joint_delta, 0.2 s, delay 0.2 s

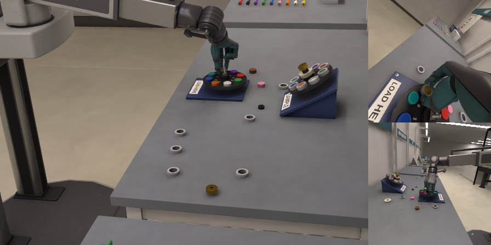R joints 7 81 166 38 -80 -92, 690 38 61, 0 0 -100, 20 98 0, 26, tips 15 25 122, 24 65 123, 6 67 123, -8 29 69, -17 31 61. Torso joints 708. Base. Camera 1008 -1847 831, -21 87 -45, 98 20 -7

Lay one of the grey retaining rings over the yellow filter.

R500500499500506507504t500498500i500502500m500502500r500499500l501500500 B500500500
